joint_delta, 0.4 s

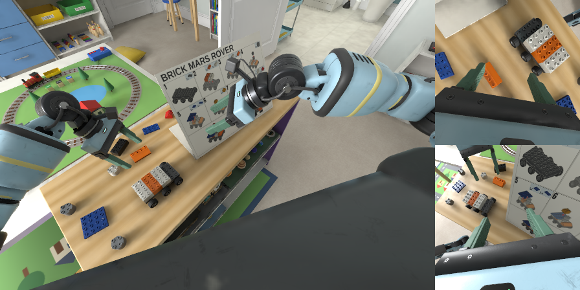R joints 99 55 -78 118 -96 45 -5, 504 -111 188, 30 67 -68, 91 -41 -1, 73. L joints 78 27 -45 78 -100 96 -74, 544 149 78, -18 -45 -87, -93 38 0, 86. Torso joints 409. Base. Camera 181 -21 544, 54 -17 -82, -30 -95 0

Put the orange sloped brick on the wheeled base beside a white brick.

R500500500500501500499500 L570448435394471542324500 B500500500
